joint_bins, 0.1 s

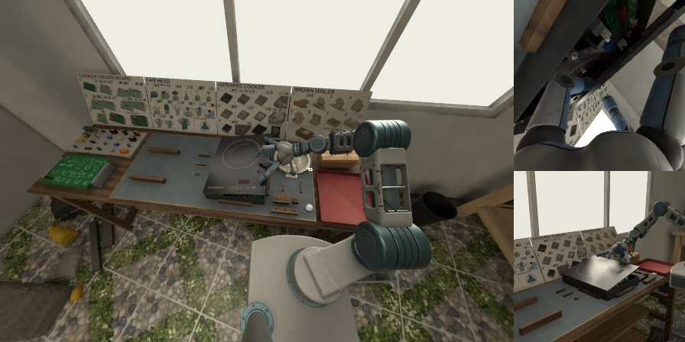R joints 67 -72 53 95 -63 7 -58, 525 175 136, 6 89 -45, 4 45 89, 29, tips 0 -25 158, 125 0 138, 0 23 158, -124 0 139. Torso joints 582. Base. Head 3 55. Camera 12 167 764, 57 3 -82, 5 -100 0

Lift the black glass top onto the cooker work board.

127 130 133 125 120 123 126 23 128 128 127 128 128 128 128 128 128 128 128 128 128 128 128 128 128 128
